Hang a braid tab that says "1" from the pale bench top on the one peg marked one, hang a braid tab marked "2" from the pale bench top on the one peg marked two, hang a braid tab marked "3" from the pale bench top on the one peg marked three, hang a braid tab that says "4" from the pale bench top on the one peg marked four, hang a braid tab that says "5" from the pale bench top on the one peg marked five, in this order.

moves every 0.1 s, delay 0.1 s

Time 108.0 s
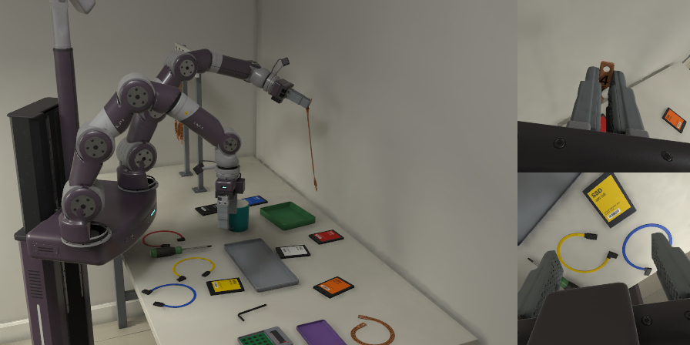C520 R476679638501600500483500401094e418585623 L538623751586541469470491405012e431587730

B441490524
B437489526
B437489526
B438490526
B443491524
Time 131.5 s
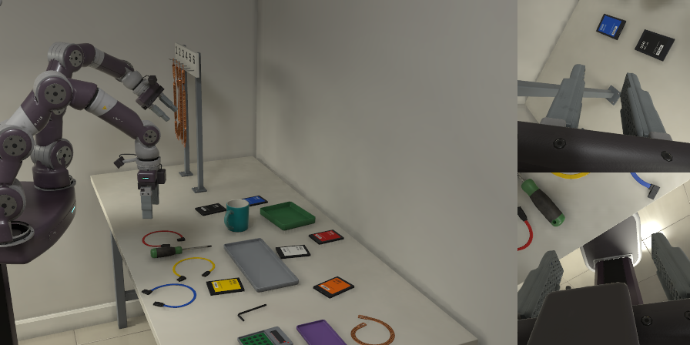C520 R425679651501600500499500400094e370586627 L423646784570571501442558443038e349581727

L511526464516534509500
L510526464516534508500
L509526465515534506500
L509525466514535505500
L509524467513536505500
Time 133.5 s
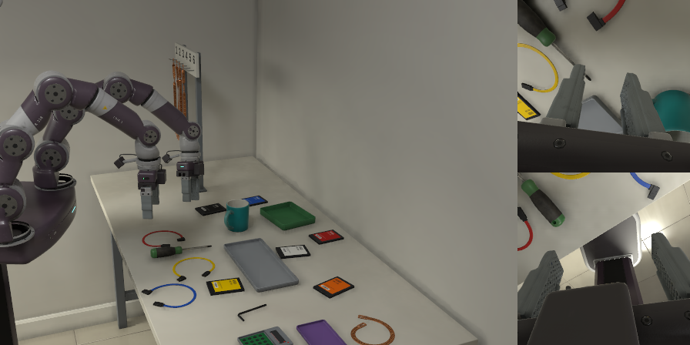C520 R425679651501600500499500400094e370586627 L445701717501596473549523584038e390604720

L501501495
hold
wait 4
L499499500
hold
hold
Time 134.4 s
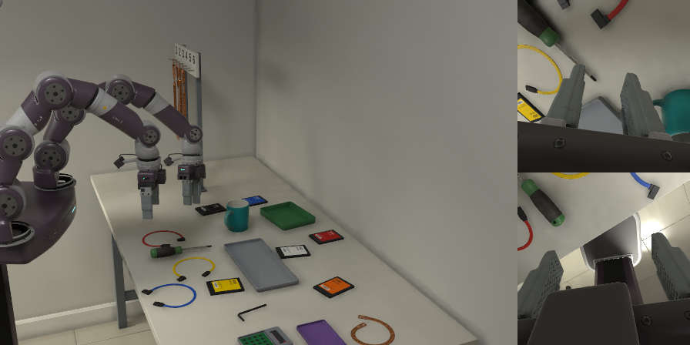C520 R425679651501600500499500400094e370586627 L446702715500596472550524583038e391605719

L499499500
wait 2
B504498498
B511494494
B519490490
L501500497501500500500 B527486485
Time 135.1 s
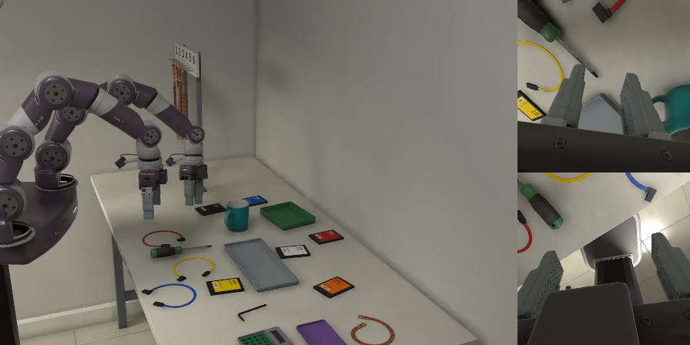C520 R427678648501600500498500400094e372586626 L449702712500596471551524582038e394605717

L501500498 B534482481
B540478478
B546475474
B552472471
B555470469
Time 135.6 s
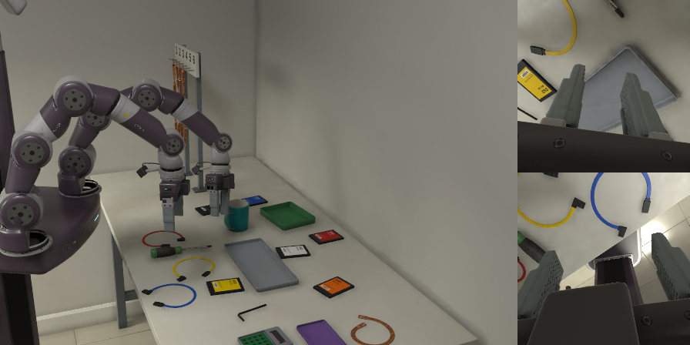C520 R447678628501600500489500401094e388586611 L474702689498596472558524578038e417605701

B559468467
B560467466
B562466466
B562466466
B562467465
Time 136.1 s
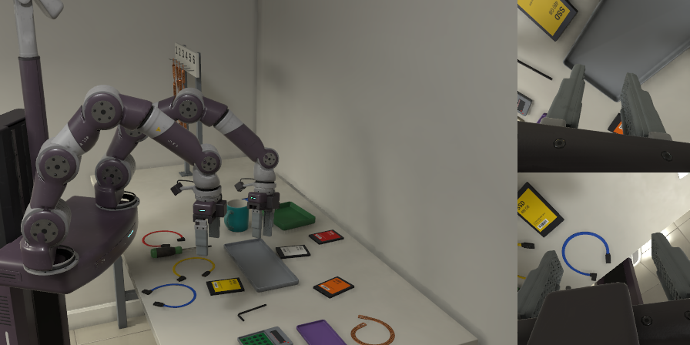C520 R476679589501600500476500403094e417586579 L511702647494596473568524569038e459605663

B559468466
B557469468
B552471471
B547474474
B542478477
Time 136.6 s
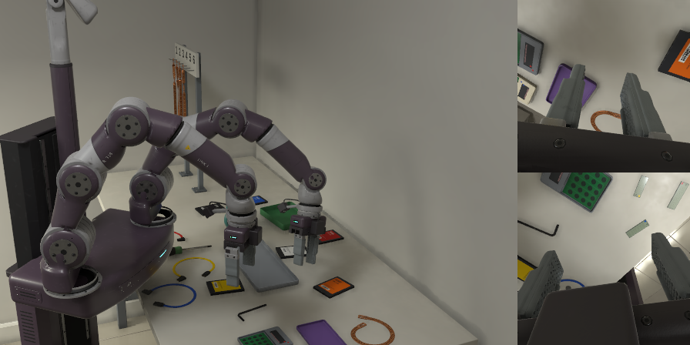C520 R494679557501600500466500406094e433586556 L535702611491596474575524562038e482605636

B536481480
B528485484
B521489488
B513493493
hold
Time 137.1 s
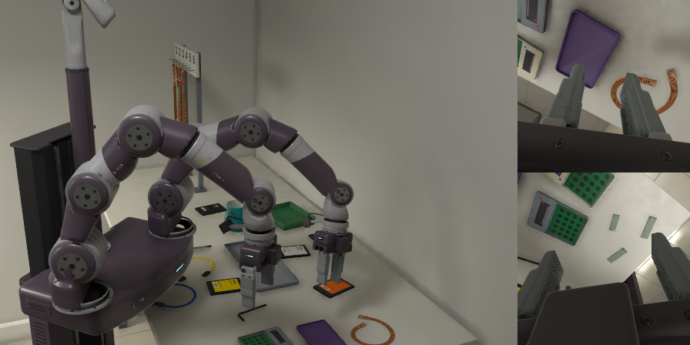C520 R503679538501600500460500408094e443585539 L547702589490596475579524557038e498605615

hold
hold
L504501499500502499500 B500500500
L509503497501505498500
L512503496501510496500
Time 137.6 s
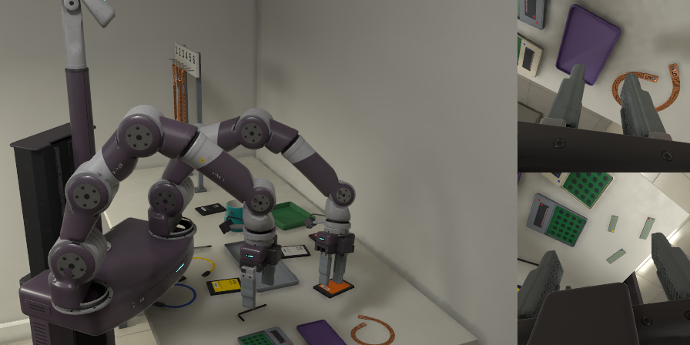C520 R503679538501600500460500408094e444586537 L550703588490596475581522554038e500606613

L513503497501516493500
L514505498502522491500
L515507497503527491500
L516509496504531491500
L516512497505533491500
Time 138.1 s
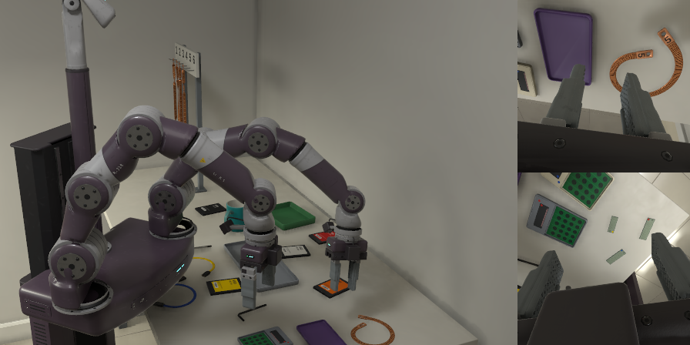C520 R503679538501600500460500408094e444586537 L557706587494598481597510521038e503610611

L515514498505534491500
L513515498505534492500
L511516498505534493500
L510518498505534494500
L508518499505532496500
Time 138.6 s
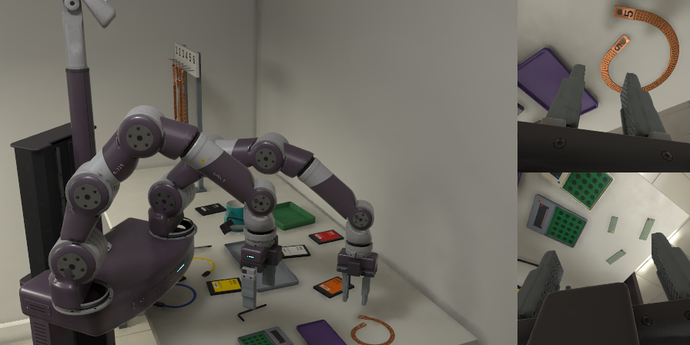C520 R503679538501600500460500408094e444586537 L565715586499600493588498453038e509621605

L505518500505530497500
L503519500504524498500
L502520500503518498500
L501517500502510499500
L500513500
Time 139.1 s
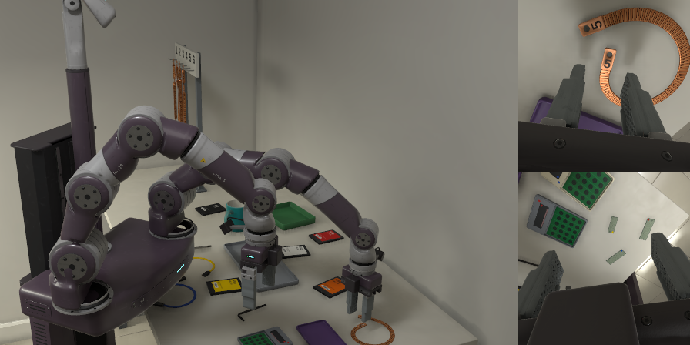C520 R503679538501600500460500408094e444586537 L567725586500600499564500423038e512628603

hold
L499501500
hold
hold
L499499500500500500483
L499501499
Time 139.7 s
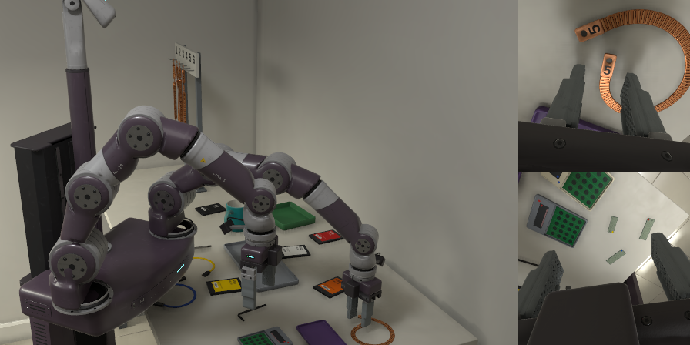C520 R503679538501600500460500408094e444586537 L568728586500600500563500422038e513631603

L500503499
L500504499
L500504499
L500504499
L500504499
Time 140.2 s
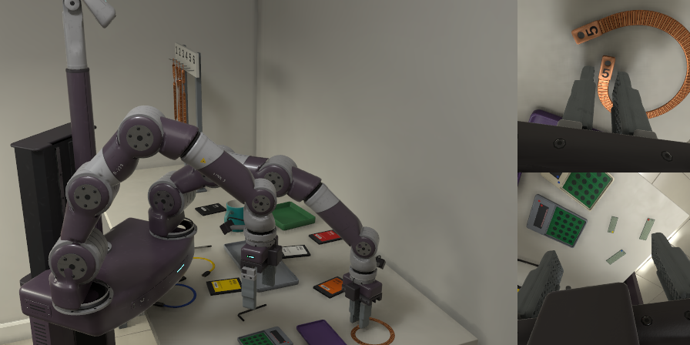C520 R503679538501600500460500408094e444586537 L568730585500600500563500422021e514633602

L499504500
L499504500
L499504500
L499504500
L499499500
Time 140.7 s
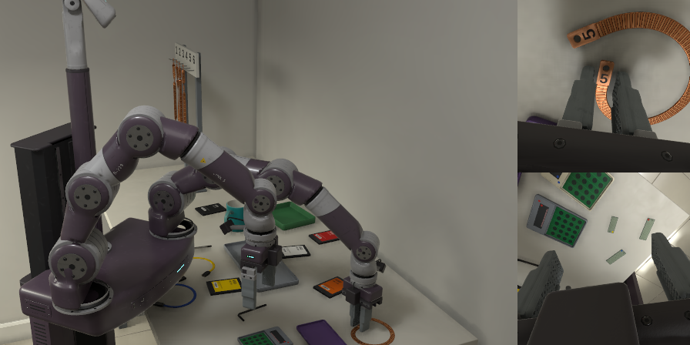C520 R503679538501600500460500408094e444586537 L568732585500600500563500422021e514635602

hold
hold
hold
hold
hold
hold
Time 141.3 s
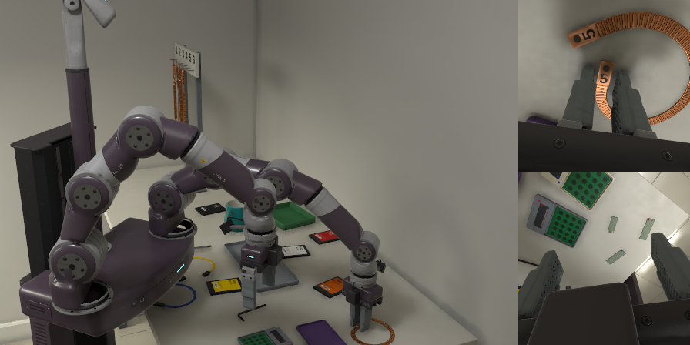C520 R503679538501600500460500408094e444586537 L568732585500600500563500422021e514635602

hold
hold
L499498500500500499479
hold
hold
L499499499
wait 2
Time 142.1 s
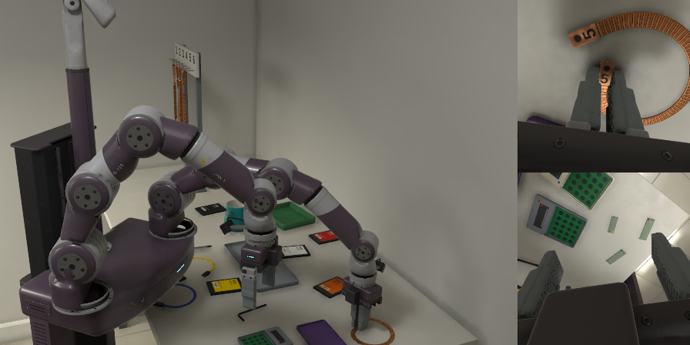C520 R503679538501600500460500408094e444586537 L568732585500600500563500422012e514634602

hold
L498492501
L498484501500499500500
L497472500499497499500
L496462500498493498500
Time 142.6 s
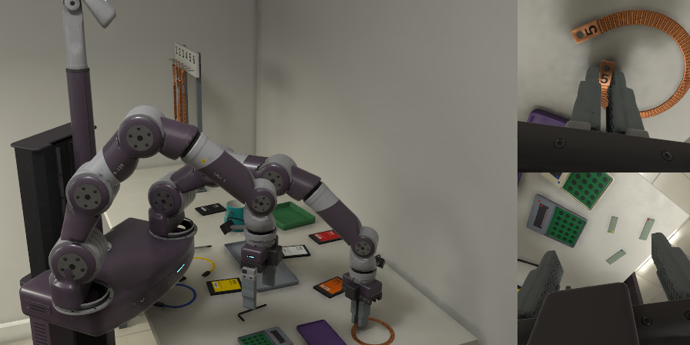C520 R504679538501600500460500408094e444586537 L568728585501600500564499423012e513632602

L496452500496483498500
L496446500493473499500
L496447499491466499500
L496451499490464500500
L496454499489464501500
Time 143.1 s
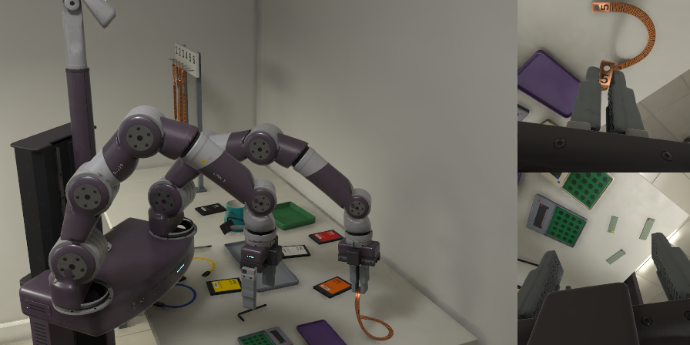C520 R503679538501600500460500408094e444586537 L567703585508599490590489458012e505613606

L496453499488463502500
L496453501487463502500
L497454503487464502500
L496455506486464503500
L496455508486464503500
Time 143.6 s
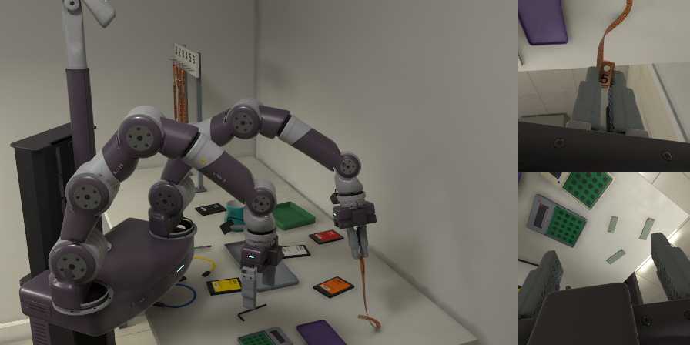C520 R503679538501600500460500408094e444586537 L565679586517596476596490526012e494598612

L496457511485465504500
L496458513484465504500
L496460515484466504500
L496461518484466505500
L496464521484467505500
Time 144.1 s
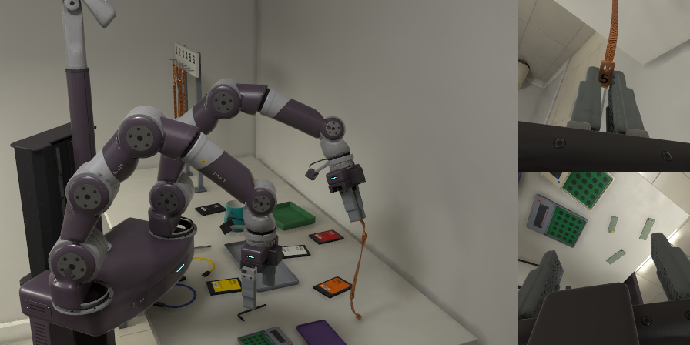C520 R503679538501600500460500408094e444586537 L564657593531589465559511580012e481588619

L496466523483467505500
L495468525482467505500
L495470526482468506500
L495471528481468506500
L495473530481468505500
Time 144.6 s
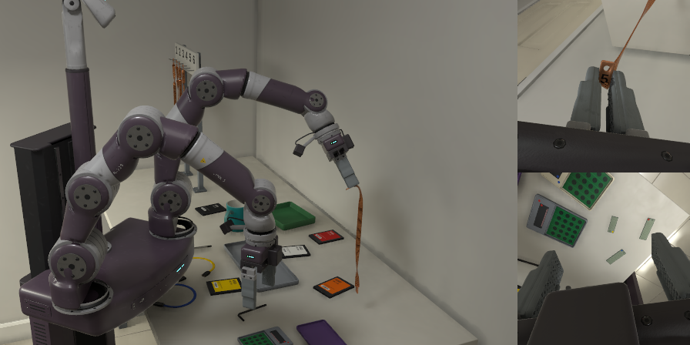C520 R503679538501600500460500408094e444586537 L562639606546580461501544590012e468582624

L495475531480468505500
L495476531480469505500
L496476532479470505500
L496476533478470504500
Re500501500 L495475536478470503500e486492501
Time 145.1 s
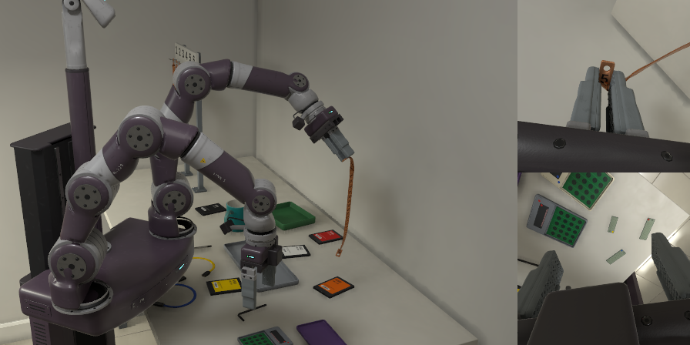C520 R504679538501600500460500408094e444586537 L560625625563569463448572546012e457578627

L494473537480472501500
L494474536485476499500
L495476533491482498500
L496482525496489497500
L497488517500494497500
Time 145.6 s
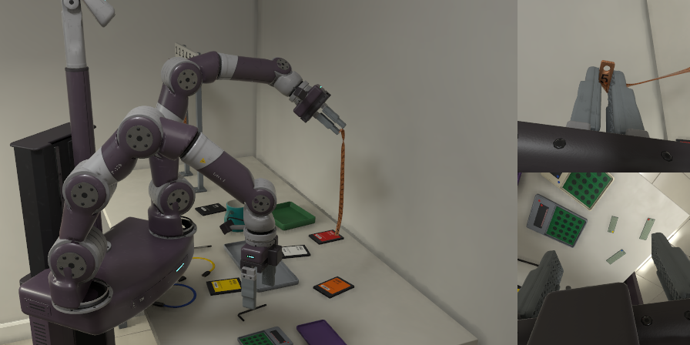C520 R503679538501600500460500408094e444586537 L558614642575560473439579505012e452576627

L498493508
hold
L499499499500500500500
hold
hold
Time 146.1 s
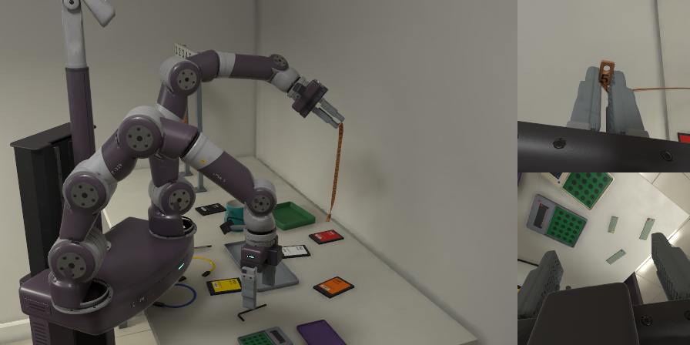C520 R503679538501600500460500408094e444586537 L558612645577559476440580503012e451576627

hold
hold
hold
B499501502
B495504508
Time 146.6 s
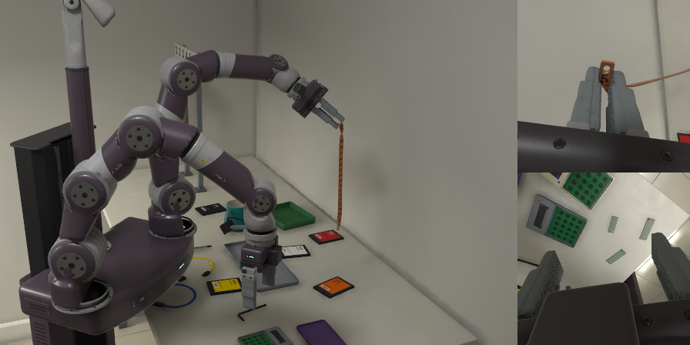C520 R504679538501600500460500408094e444586537 L558612645577559476440580503012e451576627

B488509519
B480515530
B473520541
B467524551
B461527559
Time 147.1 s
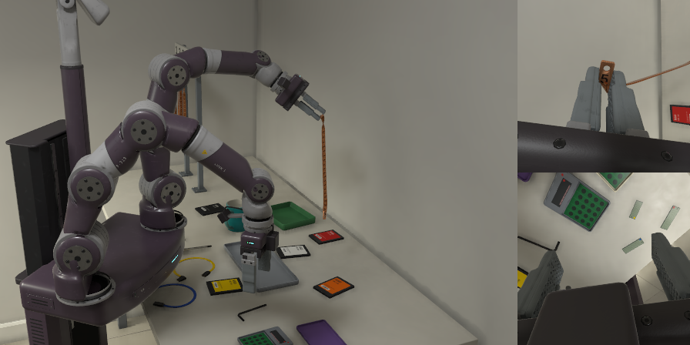C520 R502679558501600500470500405094e442586549 L544612671579559485440580497012e442576639

B456530567
B453532572
B449535577
B447536579
B447536579
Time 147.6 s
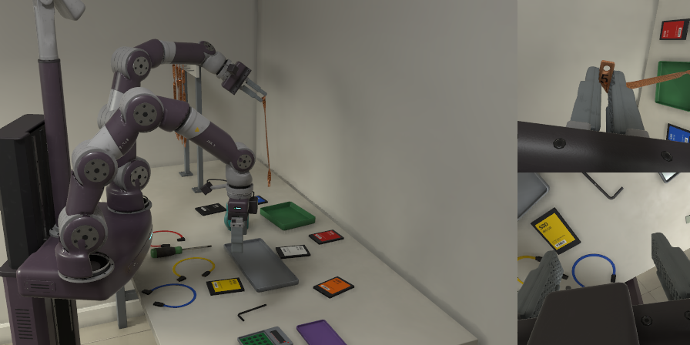C520 R488679607501600500496500400094e434586581 L500612727580559506443580481012e411576669

B448535578
B450534576
B453532572
B458529564
B463527558
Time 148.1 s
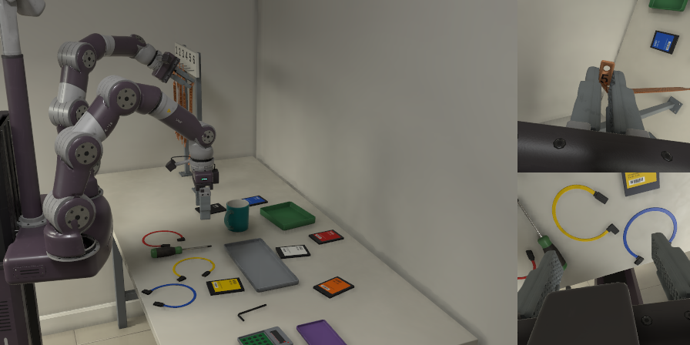C520 R457678657501600500526500403094e411586620 L432612775575559529451580465012e361576694

B469523549
B475518538
L502499498 B481513528
B489508517
hold
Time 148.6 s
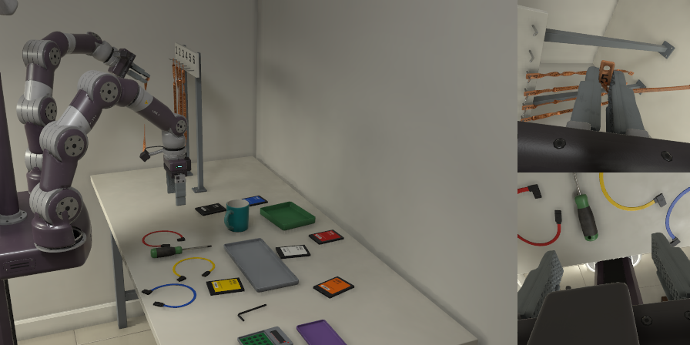C520 R439678675501600500538500408094e399586632 L398611789571559539456580459012e339576700

hold
hold
hold
hold
hold
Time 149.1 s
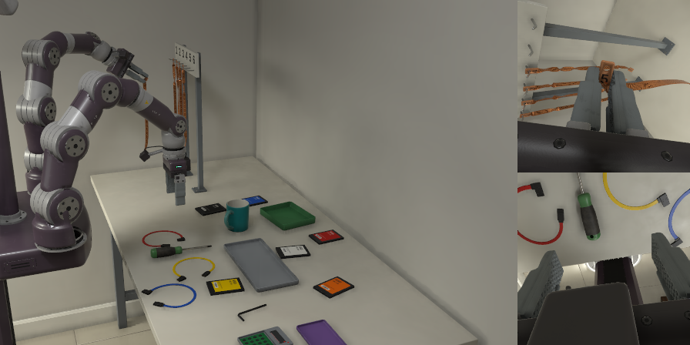C520 R440679676501600500538500408094e399586632 L399612789570559539456580459012e339576700

hold
hold
hold
hold
hold
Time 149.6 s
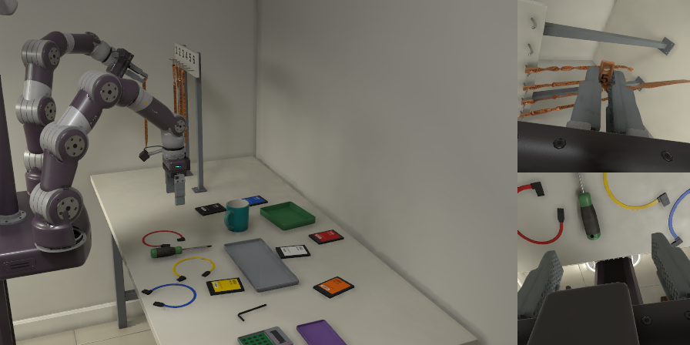C520 R439679676501600500538500408094e399586632 L399612789571559539456580459012e339576700

hold
hold
hold
hold
hold
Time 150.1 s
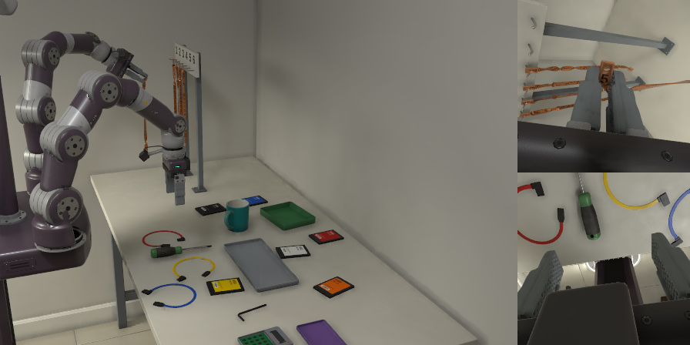C520 R439679676501600500538500408094e399586632 L399612789571559539456580459012e339576700

hold
hold
hold
hold
hold
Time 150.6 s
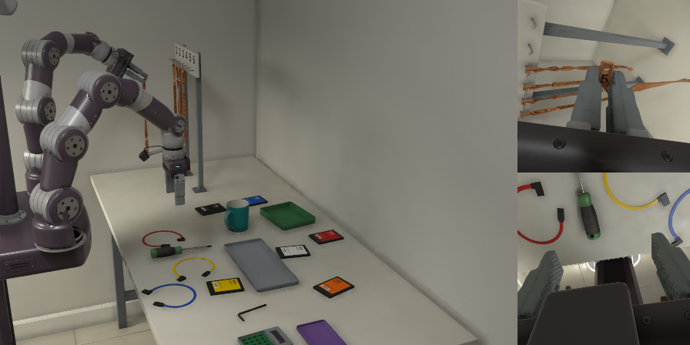C520 R439679676501600500538500408094e399586632 L399612789571559539456580459012e339576700

L501498504499499499500
L503498510497497497500
L504498514492494493500
L505497516488490489500
L506497518483486485500
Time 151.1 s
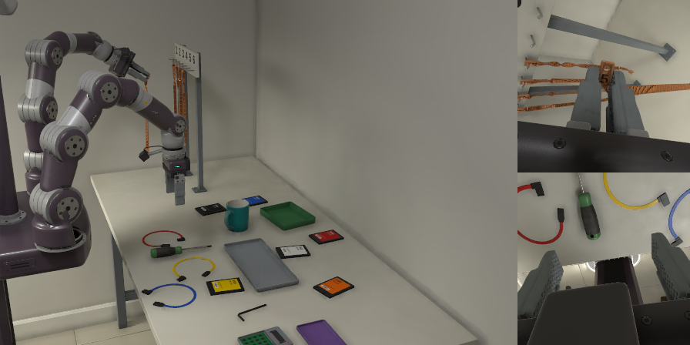C520 R439679676501600500538500408094e399586632 L401611795572557539468578446012e340576706

L507496520479484482500
L509496522477484480500
L510496523476484478500
L512496523475484478500
L514496522474485478500
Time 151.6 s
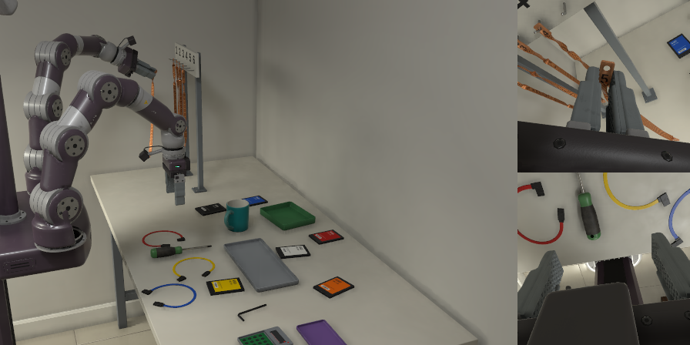C520 R439679676501600500538500408094e399586632 L406610808580547538513549414012e343580719

L516495519474487479500
L518495517475489480500
L521496515480492483500
L522497513486495487500
L518497509493498492500
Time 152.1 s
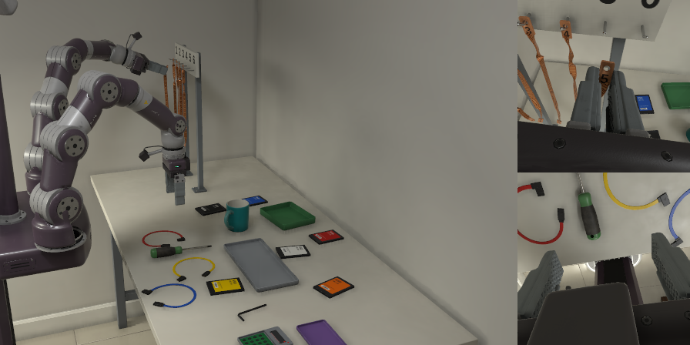C520 R439679676501600500538500408094e399586632 L416609817586537536537505407012e346584729

L513497505
L507497501
hold
hold
hold
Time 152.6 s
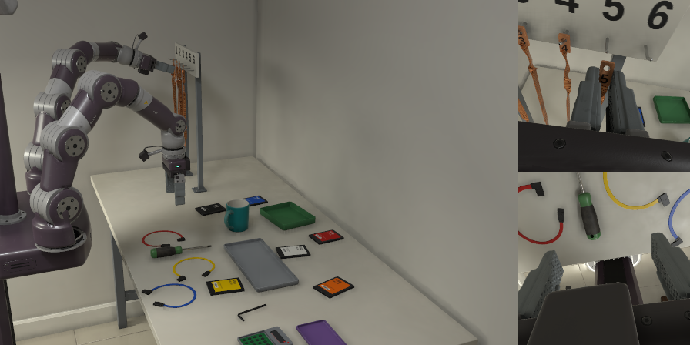C520 R439679676501600500538500408094e399586632 L421609820587534536538500407012e349587733

hold
hold
hold
hold
hold
